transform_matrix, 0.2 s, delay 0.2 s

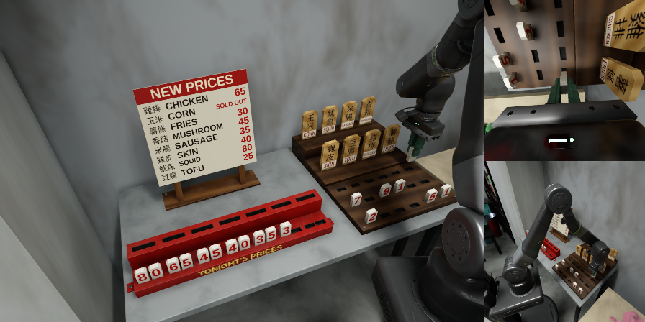R 540 -96 68, 0 0 -100, 93 36 0, 11. Base. Camera -294 399 685, 79 5 -61, 3 -100 -5
matrix: -0.358 0.934 0.000 0.540 0.934 0.358 0.000 -0.096 0.000 0.000 -1.000 0.068; gripper: 0.011
base: 0.000 0.000 0.000

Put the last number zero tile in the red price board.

matrix: -0.358 0.934 -0.003 0.506 0.934 0.358 0.000 -0.043 0.001 -0.002 -1.000 0.105; gripper: 0.000
